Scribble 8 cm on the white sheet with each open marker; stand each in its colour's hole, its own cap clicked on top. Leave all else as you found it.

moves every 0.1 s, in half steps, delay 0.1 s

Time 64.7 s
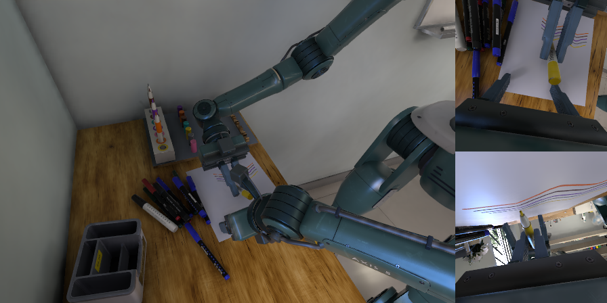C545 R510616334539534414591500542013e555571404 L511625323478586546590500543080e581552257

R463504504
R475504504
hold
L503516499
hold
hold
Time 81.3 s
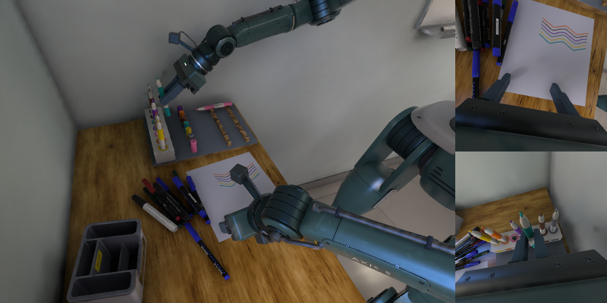C545 R454599395426562474468500595013e563552437 L511625323478586546590500543080e582552257

R478510491
hold
R499502497500500500500
hold
hold
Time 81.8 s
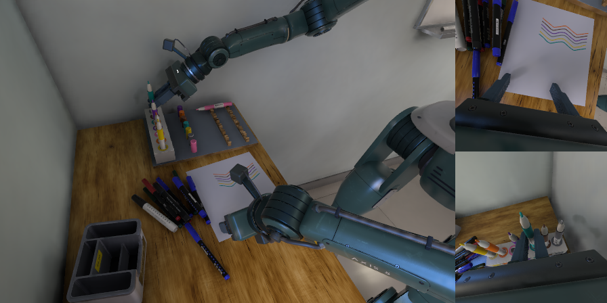C545 R450600394422557474468500595013e562555434 L511625323478586546590500543080e582552257

hold
R499506497497498501500
R499510496
R499512497
R500512500
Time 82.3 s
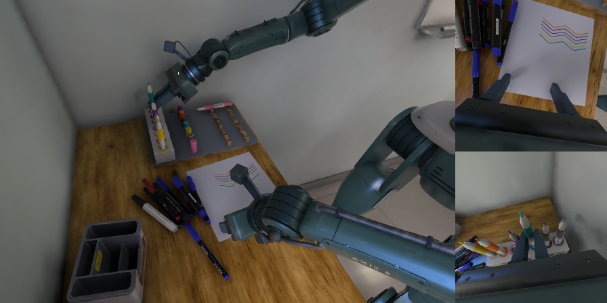C545 R450601393422557473467501595013e562554434 L511625323478586546590500543080e582552257

R500512500
R500514500
R500516500501498498500
R500514500
R500512500
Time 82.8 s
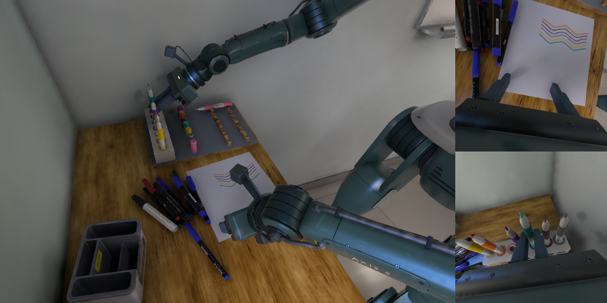C545 R450604393422556472467500594013e562555433 L511625323478586546590500543080e582552257

R501514498
R501514498
R501514498
R500512500
R501512498
